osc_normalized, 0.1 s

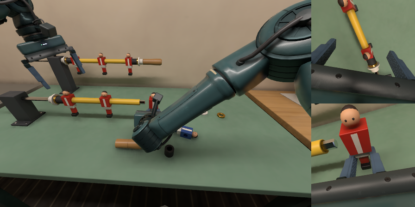R 515 40 73, 94 1 -34, 0 -100 -1, 27. L 500 350 219, 5 -21 -98, -80 58 -17, 110. Base. Head 4 33. Camera 118 6 372, 83 5 -55, 7 -100 0

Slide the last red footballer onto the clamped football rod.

[-0.002, 0.027, -0.002, -0.015, -0.002, 0.002, 0.74, 0.000, 0.000, 0.000, 0.000, 0.000, 0.000, -1.00, 0.000, 0.000, 0.000, 0.000, 0.000]
